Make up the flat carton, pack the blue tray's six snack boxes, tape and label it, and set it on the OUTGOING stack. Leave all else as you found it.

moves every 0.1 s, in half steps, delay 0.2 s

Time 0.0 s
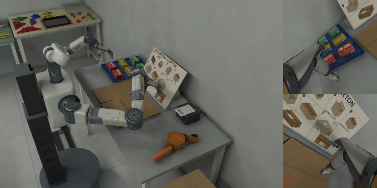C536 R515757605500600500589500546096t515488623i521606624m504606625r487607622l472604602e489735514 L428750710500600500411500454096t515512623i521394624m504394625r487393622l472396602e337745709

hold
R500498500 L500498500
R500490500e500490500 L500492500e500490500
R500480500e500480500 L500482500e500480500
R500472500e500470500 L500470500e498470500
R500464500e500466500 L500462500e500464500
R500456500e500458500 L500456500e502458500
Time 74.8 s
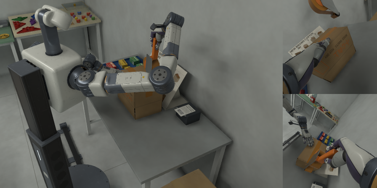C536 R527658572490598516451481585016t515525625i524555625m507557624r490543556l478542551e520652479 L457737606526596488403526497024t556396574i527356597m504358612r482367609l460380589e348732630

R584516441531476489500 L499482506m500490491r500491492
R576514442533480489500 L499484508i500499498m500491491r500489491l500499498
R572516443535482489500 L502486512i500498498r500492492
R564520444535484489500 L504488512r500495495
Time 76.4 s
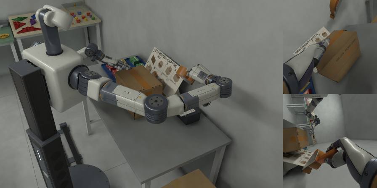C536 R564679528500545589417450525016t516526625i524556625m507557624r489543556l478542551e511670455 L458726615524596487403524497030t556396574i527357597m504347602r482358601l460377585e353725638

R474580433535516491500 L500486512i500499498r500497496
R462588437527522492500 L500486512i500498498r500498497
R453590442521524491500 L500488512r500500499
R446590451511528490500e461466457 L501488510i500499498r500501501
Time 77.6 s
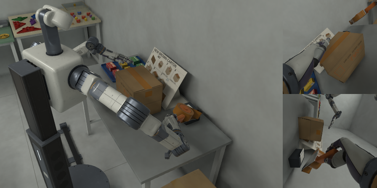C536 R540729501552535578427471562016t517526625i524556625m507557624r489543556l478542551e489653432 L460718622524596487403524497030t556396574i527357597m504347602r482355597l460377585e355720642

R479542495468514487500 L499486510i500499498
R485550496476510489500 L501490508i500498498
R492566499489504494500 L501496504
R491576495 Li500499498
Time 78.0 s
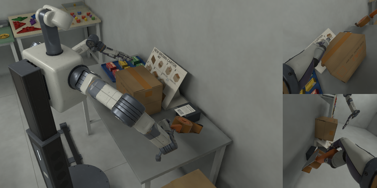C536 R536740499563547562432493573016t516526625i524556625m507557625r489543556l478542551e485649431 L460715624524596487403524497029t556396574i526358599m504347602r482355597l460377585e356719643

R482572485500498498500 Li500498498
R472568476496498501500t501545478
R466566477491498505500 Li500499498
R470568478485498510500t505544479 Li501498498
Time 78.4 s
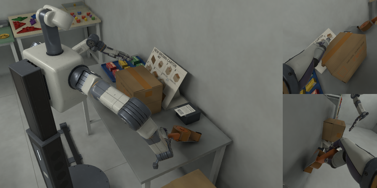C536 R533755496562548561432495573016t513526625i524555625m507558625r490543556l478542551e492657434 L460715624524596487403524497030t556396574i526357597m504347602r482355597l460377585e356719643

R475572481484498513500t510544479i494477487m498481491
R482572485484498513500 Li500499498
R485564492485498510500t513543480m497480491 Li500498498
R489554494485498510500
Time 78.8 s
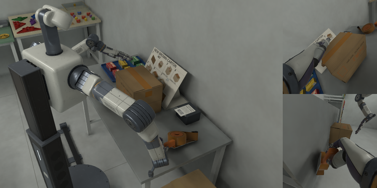C536 R527772492557560556431497573015t510527624i525555625m510558625r490543556l478542551e497663437 L460715624524596487403524497029t556396574i527357598m504347602r482355597l460377585e356719643

R491548495485500508500t511543480m496482491 Li500499498
R495534497t506521494i497488495m500491496 Li500498498
R498516498494500503500t499500500i500501500m503500500
Rt498499500i500502500m504504501 Li500499498
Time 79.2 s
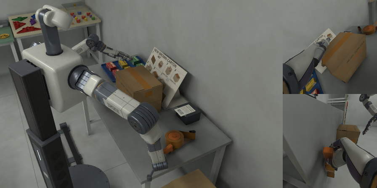C536 R526780491555566552431500573016t512526625i525556625m504557625r490543556l478542551e500668440 L460715624524596487403524497029t556396574i526358599m504347602r482355597l460377585e356719643

Rt497498499i500504500m503506501 Li500498498
Rt500493499i500513500m502513500r500498502l500499502
Rt503493499i499517500m500513500r500498504l500499503 Li500499498
Rt504497500i499512500m499509500r500498507l501498506 Li500498498
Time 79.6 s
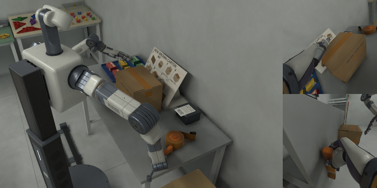C536 R525781491554567551431500572026t510521624i525561625m509564626r490543556l478542551e500668440 L460715624524596487403524497030t556396574i526357597m504347602r482355597l460377585e356719643

Rt503502500i499504500m498503500l501499504
Rt502504500 Li500499498
Rr500500502l500500502 Li501498498
Rr500500502
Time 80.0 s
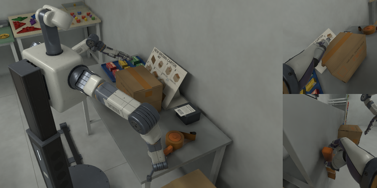C536 R525780491554567551431500572038t514519624i524573625m507572625r490541563l478540556e500668440 L460715624524596487403524497030t556396574i526357597m504347602r482355597l460377585e356719643

Rr500500502l500500502 Li500499498
Rr500500502 Li500498498
hold
Rl501500501 Li500499498
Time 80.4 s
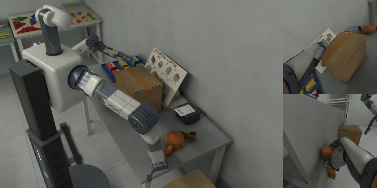C536 R525780491554567551431500572037t515521624i524572625m507572625r490541565l478540558e500668440 L460715624524596487403524497029t556396574i526358599m504347602r482355597l460377585e356719643

Li500498498
Rl501499501
R498500500 Li500499498
R496500501 Li500498498
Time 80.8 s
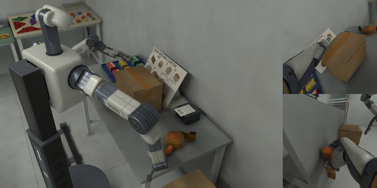C536 R525780491554567551431500572037t515521624i524572625m507572625r490541566l479539560e500668440 L460715624524596487403524497030t556396574i527356597m504347602r482355597l460377585e356719643

R496500499
Li500499498
Li500498498
hold
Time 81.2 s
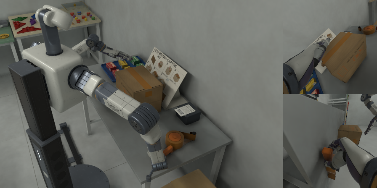C536 R525780491554567551431500572037t515521624i524572625m507572625r490540566l479539560e500668440 L460715624524596487403524497030t556396574i526357597m504347602r482355597l460377585e356719643

Rt500498500i500503500m500503500 Li500499498
R500486500t500496500i500505500m500505500 L526504484501504496500i501498498
R500466500 L565512464504508489500
R502454500 L594518450506510485500i500499498
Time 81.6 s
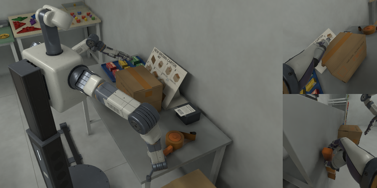C536 R525780491554567551431500572041t515519624i524575625m507575625r490540566l479539560e500667440 L461716623525596487403525498029t556396574i526358599m504347602r482355597l460377585e358719643

R502450500 L602518449508510483500i500498498
R505448505500498500500 L592526454506508483500
R511440508500496500500e470466478 L579540458506508485500i500499498
R516446512 L546560471502504490500i500498498
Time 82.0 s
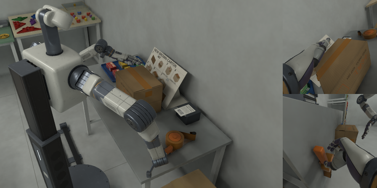C536 R525769491554567551431500572045t515517624i524577625m507577626r490540566l479539560e495659436 L481720613534593489407535506030t556396574i527357597m504347602r482355597l460377585e372724637

R520458511500496500500 L516574485501502494500
R514478510500496500500 L493580493i500499498
R507490505 L487576496i500498498
L487568494
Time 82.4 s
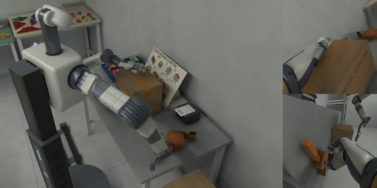C536 R529761494552567553429500570045t515517624i524577625m507577626r490540566l479539560e491654433 L486735609538592489408539509029t556396574i526357598m504347602r482355597l460377585e371730630

L489556494i500499498
L491550493i501498498
L491546495
L492538497i500499499l500501501
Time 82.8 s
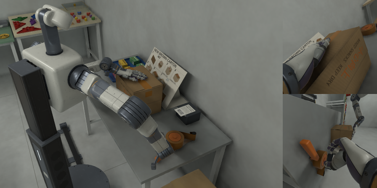C536 R529760494552567553429500570045t515517624i524577625m507577626r490540566l479539560e491654433 L484746607540591490409541509031t556396574i526356596m504345600r482353595l460376584e366734627

L494532499i501500500l500501501
Li501501501r500503504l500501502
Lm500504505l500502503
Li501502502m500505506r500504505
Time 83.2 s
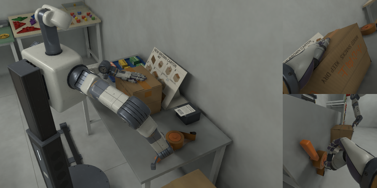C536 R528760493552567553429500570045t515517624i524577625m507577626r490540566l479539560e491654433 L484747607542590490410543509032t556396574i527354594m504343598r482352593l460374581e363735626

Li501503503r500505507l500504505
Li501502502m501506507r500506507l500505506
R505502503 Li501503502m501507508r500506507l500505506
Lt499501501i501503502m501507508r500505506l500506507
Li501502501m500507508r500507508
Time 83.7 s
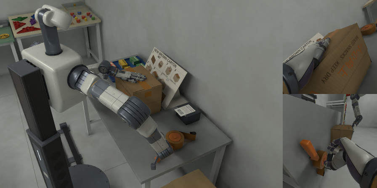C536 R528760493552567553429500570045t515517624i524577625m507577626r490540566l479539560e491654433 L484747607543590490410544509031t556396574i527355595m504344599r482352594l460375583e363735626

Li501501500m500508508l500506507
Lt499500501i501501499
Lt501500500i501499497m500507508r500507507
R502510502 Li501499497m500508508r500507508l499506506
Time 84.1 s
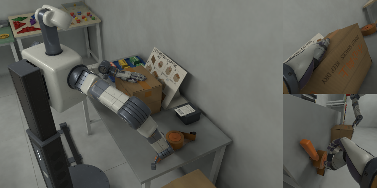C536 R529761494552567553429500570045t515517624i524577625m507577626r490540566l479539560e491654434 L484746607544589490411545509030t554396575i527356596m505346601r482354596l460376584e363735626

R504542499500502500500 Lt500499500i501498495r500508508
R504570499500506500500 L498528500i501498495m500508508
R504576499 Lt501500500i501497494m500508509
R504566499500504500500 Li501497493r501508508
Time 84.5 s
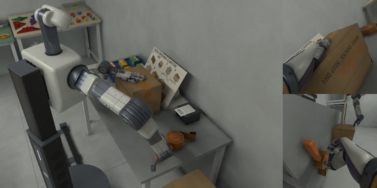C536 R529768493553567552430500571045t515517624i524577625m507577626r490540566l479539560e495660436 L484746607544589491411545509030t555396575i527355596m504346601r482354596l460377585e363735626

R502556500 Li500498497r501508509
R500546502 Lt502501500i499501501
R502526502 Li499504505l500506506
R502510502 Lt501500500m501509509r501509509
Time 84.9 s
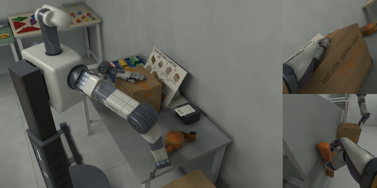C536 R529780493554566552431500573045t515517624i524577625m507577626r490540566l479539560e500668441 L484746607544589491411545509032t556396575i528353592m504346601r482354596l460377585e363735626

Lt499500500
Rt500505501i500495500m500495500 Li500501501
Lt501500500i500501502
Rt500505500i500495500m500495500
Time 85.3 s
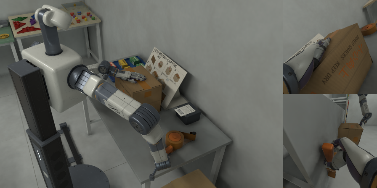C536 R529781493554566551431500573044t515518624i524576625m507576626r490540566l479539560e501669442 L484746607544589491411545509031t557397574i527356596m504347602r482355597l460377585e363735626

Rt500505500i500495500m500494500 Lt499499500
Rt500505500i500495500m500494500 Li500500501r501509509
Rt500504500i500495500m500494500
Rt500505500i500495500m500494500 Lt498499500
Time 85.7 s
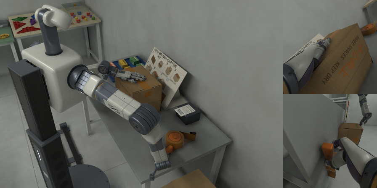C536 R529781493554566551431500573028t515525625i524568625m507567626r490540566l479539560e501669441 L484746607544589491411545509030t556396574i527356597m504347602r482355597l460378585e363735626

Rt500505500i500495500m500494500 Lt499500500i499502502m501508509l501505505
Rt500505500i500495500m500494500 Li499503503
Rt500500499i500494500m500497500 Li499502502
Ri500494500m500499499 Li500500499m501507508
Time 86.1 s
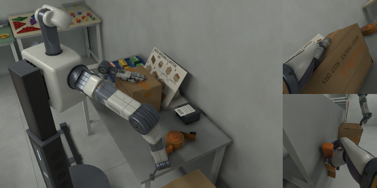C536 R529781493554566551431500573019t515528625i524563626m507562626r490540566l479539560e501669441 L484746607544589491411545509029t555396574i527357597m504346602r482355597l460378585e363735626

Rt501514496i499495498m499493497r500500499l500500499 Lt499500500i499500500m501507507
Rt503532489i497489495m499486493r500500497l500500498
Rt506545479i496482492m498480490l501500497 Lt499499500i500501501m500507507
Rt506544477i496480491m498479489r500500497 Lm500508508
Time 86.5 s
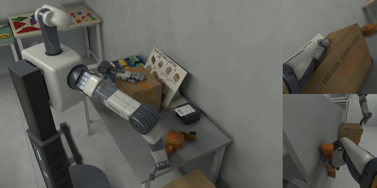C536 R529781493554566551431500573017t515529624i524561625m507561625r490540565l479539559e501669442 L484746607544589491411545509030t554396574i526356596m505346602r483355597l461378585e363735626

Rt506543478i497479491r500500497l501501497
Rm502478488r500500497 Lt501500500l500505506
Rr500500497l500500498 Li500501501m500508508
Rr500500497l500500498 Lt501501500r500509510l500505505
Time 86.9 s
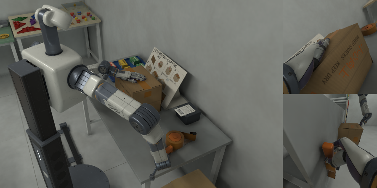C536 R529781493554566551431500573015t516531624i523561625m510561625r490540561l479540555e501669441 L484746607544589491411545509029t555395574i527357596m505347602r483355597l460377585e363735626

R502500502 Ll499504504
R505478505504500497500r500501497l500501498 Li500501502
R509446509509500491500 Lt499500500l500504505
R514424512514500486500 Lt499500500r501510510
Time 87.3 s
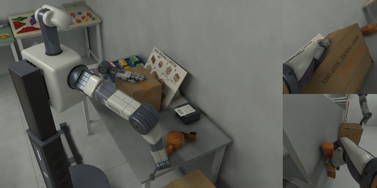C536 R529779493555566552431500573015t514531624i523561625m507561626r490540559l479540553e500668441 L484746607544589491411545509030t555396574i526356596m504347602r482355597l460377585e363735625

R516420516516500485500m498476487r500501499l500501499 Lt500500501i500501501l500504504
R521422521516500485500 Lt501500500l500504505
R526424524516500485500t510542478m498475485l500501499 Li501500500r501510509l500504504
R530426528512500488500t511542478r499501499 Lt501500500i501501501
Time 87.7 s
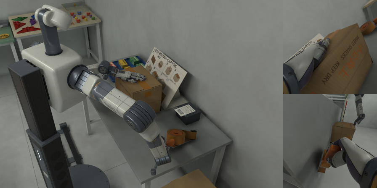C536 R533761497562553558431500573015t511531624i523560625m505563627r490542557l478541551e495660436 L484746607544589491411545509030t555396575i526356597m504347602r482355597l460377585e363735625

R533428532509500491500 Lr500509509
R524420527 Ll500504504
R512414514506498497500t504542478m498477486r500501499e460462478
R507426503514498502500 Lt501500500l500505504
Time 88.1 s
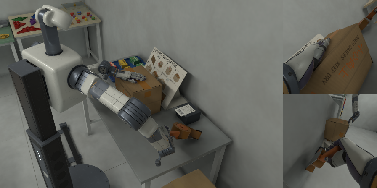C536 R538745502564548560431500573015t518531624i523562625m506561626r489542557l478542551e490653433 L484746607544589491411545509030t556396574i527356597m504346602r482355597l460377585e363735625

R508452501527498506500t501541479m498477487
R514470502536498511500 Lt501500500r501510510
R523474503540496510500 Ll500504504
R525474506538494511500 Lm500509509l500503504
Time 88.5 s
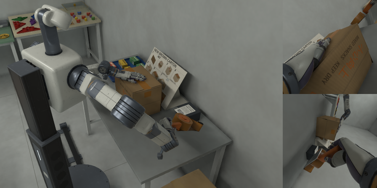C536 R539736502561542567431486571015t519531624i523562625m506561626r489543556l478542551e487651431 L484746607544589491411545509030t558397574i527356597m504346602r482355597l460378585e363735626

R529474508538492513500 Li500502501
R532474509537490515500 Lt498499500
R534474513535488515500t500541479m499478487 Ll500504505
R535472517531484518500 Li499502503
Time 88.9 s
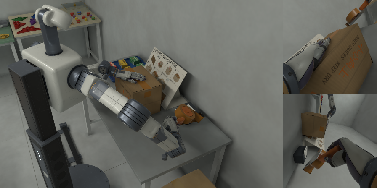C536 R545730503553529580430462561015t519531624i523562625m506560626r490543556l478542551e493659434 L484746607544589491411545509030t557397574i527357596m504347602r482355597l460377585e363735625

R535472521529482520500 Lt500500499i499501502
R536472523523480521500t499541479 Lt501500500i499502503l500504504
R534472525520476523500 Lt499500500i500501502l500505505
R528474528512476527500 Lt499500500l500504504
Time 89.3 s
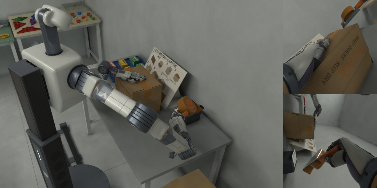C536 R551724507539520590431442543015t519531624i523562625m507560626r490543556l478542551e500667441 L484746607544589491411545509029t556396574i527357597m504347602r482355597l460377585e363735625

R521476531506476527500 Lt499500500
R513476530500476528500t498541479 Lt499500500i500501500r500510510
R509476531496476529500 Lt501500500i500501500
R502478530494478529500 Li500501501
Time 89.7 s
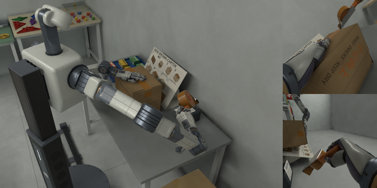C536 R554719513518523596437427529015t518531624i523562625m507561626r490543556l478542551e505672447 L484746607544589491411545509029t554396574i527357597m504347602r482355597l460377585e363735625

R496480529494480529500 Lt501500501i500502502
R492480527492482529500t498541479
R490480526492482529500 Li500501502m500508508
R485480522493480531500 Li500502502
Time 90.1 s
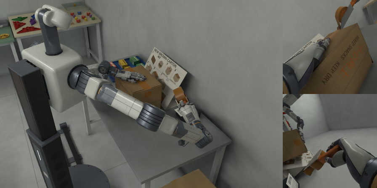C536 R553715518498531595450417526015t517531624i523562625m507561626r490543556l478542551e507673450 L484746607544589491411545509029t556396575i527357597m504347602r482355597l460377585e363735625

R481482521493480533500 Li500501502
R477480520493482533500 Li500501501
R474478518495482533500t499540480m498477486
R471478512495480533500 Li500501500r501511510
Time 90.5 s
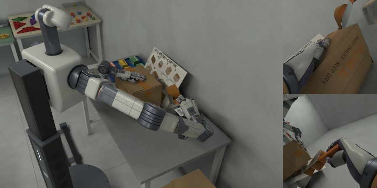C536 R548711522477535591467409526015t515531624i523562625m507561626r490543556l478542551e508673451 L484746607544589491411545509030t555396575i527356597m504347602r482355597l460377585e363735625

R469478511497480535500 Li500501501
R467476511499480535500
R467476509499482533500 Lt500500499r501511511
R477482505500486524500
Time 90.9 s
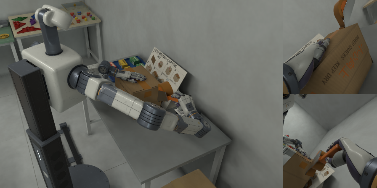C536 R540706524457531585485405527015t514531624i523561625m506562626r490543556l478542551e508673450 L484746607544589491411545509030t555396575i527356597m504347602r482355597l460377585e363735625

hold
Rm499475485 Lt499500500
R502502502502500502500 Lt502501500
hold
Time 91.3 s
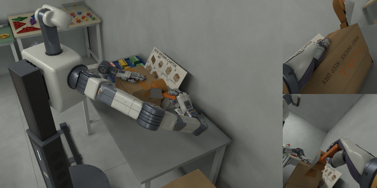C536 R537704525449527582493404528015t512531624i523561625m505562627r490543556l478542551e507672449 L484746607544589491411545509029t554396574i527356597m504347602r482355597l460377585e363735626

R495504505503500504500 Lt503501500
R475518508507504505500 Lt503501500l500504503
R455532511511508504500 Lt503501500
R445540512511508504500 Li499501501
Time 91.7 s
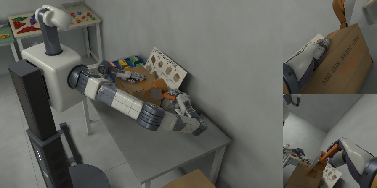C536 R533706525450525583495404526015t512531624i523561625m504562626r490543556l478542551e507672449 L484746607544589491411545509030t558397574i527356597m504347602r482355597l460378585e363735625

R452534515511506506500 Ll500504504
R465522523511504504500 Lt498499500
R480506529511502504500
R491500524515502508500
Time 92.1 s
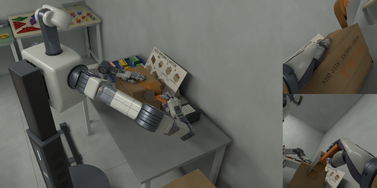C536 R524712529453519586499402521016t511530624i523560625m504561626r490543556l478542551e506673448 L484746607544589491411545509030t558397574i526357597m504347602r482355597l460378585e363735626

R495498519522500509500t506542480i498482492 Lt497499501l500503504
R496498517519500507500 Lt497499501m501507508
Rt508545479i498486494m500480487 Lt497499501i501501501l501504505
Lm502507508l502503504
